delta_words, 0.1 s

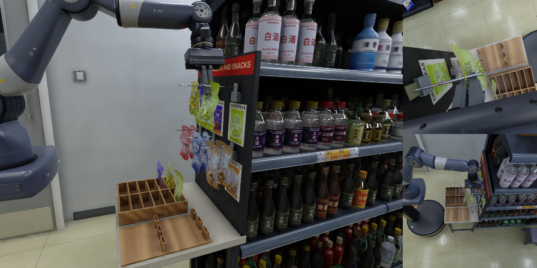R 22 15 658, 16 96 -24, -93 6 -37, 2. Camera 1203, 1 22 98, 100 -3 0

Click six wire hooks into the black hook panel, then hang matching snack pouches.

R right 25 up 1 away 9 tipaway 3 tipright 7 close 2
